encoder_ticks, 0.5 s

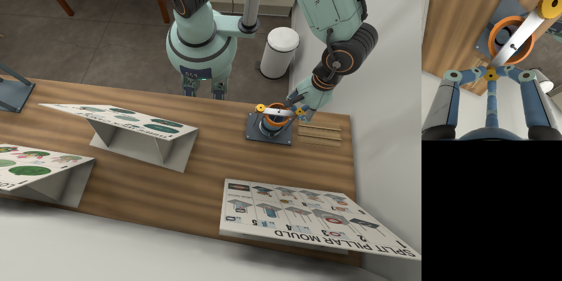R joints -54 27 98 -8 51 -128, 294 408 167, 0 0 -100, -99 -11 0, 20, tips 0 -19 145, 15 8 145, -15 9 145. Torso joints 281. Base. Camera 628 203 731, -32 -11 -94, -16 99 -6
1437,2350,3167,1956,2627,597,20,0,-19,145,15,8,145,-15,9,145,281,0,0,2048

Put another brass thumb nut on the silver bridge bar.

1434,2353,3160,1956,2633,1300,5,0,4,133,-9,-8,128,8,-9,128,281,0,0,2048
